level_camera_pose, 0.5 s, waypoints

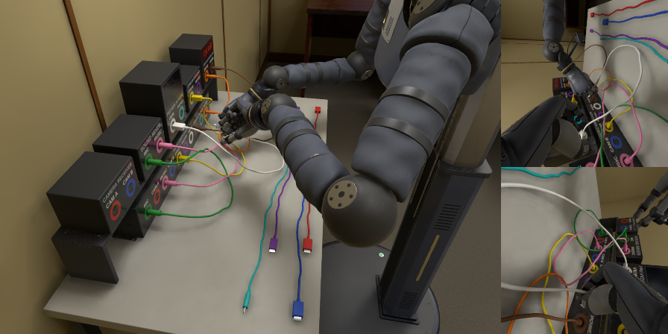R -80 600 949, -61 73 30, -41 4 -91, 0, tips 20 44 123, 16 54 126, 6 44 67, -10 42 59, -22 41 54. L -58 493 762, -74 66 14, -19 1 -98, 18, tips 15 -24 124, 16 -70 126, 6 -44 74, -10 -40 66, -21 -39 59. Base. Camera 673, 0 61 79, 100 0 0
R480650487439573530459504409000t500500500i500500500m500500500r500500500l500500500 L485623440426566514481501402018t500500500i500500500m500500500r500500500l500500500 B500500500

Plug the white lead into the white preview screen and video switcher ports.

R493652484452569554428504431000t497508497i502487495m500501496r500501498l500501498
